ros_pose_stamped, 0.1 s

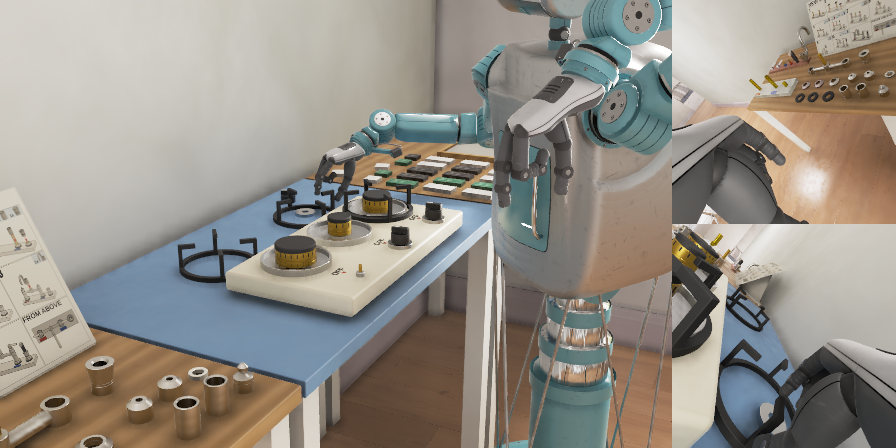R 388 -505 52, 38 13 -91, 86 31 40, 30, tips 15 16 124, 15 78 126, 6 44 74. L 389 489 343, 0 0 -100, -97 -24 0, 48, tips 15 -3 124, 15 -90 126, 6 -43 74. Base. Camera 858 1334 628, -24 -91 -33, -96 26 -2
right_pose: {position: {x: 0.3875, y: -0.5051, z: 0.0522}, orientation: {x: 0.565, y: 0.799, z: 0.167, w: 0.121}}
right_gripper: {position: 0.0300}
right_thumb: {thumb_x: 0.0148, thumb_y: 0.0157, thumb_z: 0.1245}
right_index: {index_x: 0.0147, index_y: 0.0777, index_z: 0.1256}
right_middle: {middle_x: 0.0065, middle_y: 0.0436, middle_z: 0.0739}
left_pose: {position: {x: 0.3892, y: 0.4887, z: 0.3427}, orientation: {x: 0.788, y: -0.616, z: -0.002, w: 0.000}}
left_gripper: {position: 0.0482}
left_thumb: {thumb_x: 0.0151, thumb_y: -0.0033, thumb_z: 0.1245}
left_index: {index_x: 0.0150, index_y: -0.0898, index_z: 0.1258}
left_middle: {middle_x: 0.0062, middle_y: -0.0433, middle_z: 0.0740}
base: {forward: 0.0000, left: 0.0000, turn_left: 0.000}

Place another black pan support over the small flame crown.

right_pose: {position: {x: 0.3875, y: -0.5050, z: 0.0493}, orientation: {x: 0.565, y: 0.799, z: 0.167, w: 0.121}}
right_thumb: {thumb_x: 0.0150, thumb_y: 0.0150, thumb_z: 0.1245}
right_index: {index_x: 0.0154, index_y: 0.0784, index_z: 0.1256}
right_middle: {middle_x: 0.0065, middle_y: 0.0432, middle_z: 0.0735}
left_gripper: {position: 0.0488}
left_thumb: {thumb_x: 0.0151, thumb_y: -0.0031, thumb_z: 0.1244}
left_index: {index_x: 0.0150, index_y: -0.0900, index_z: 0.1258}
left_middle: {middle_x: 0.0062, middle_y: -0.0436, middle_z: 0.0736}
base: {forward: -0.0001, left: -0.0001, turn_left: 0.000}
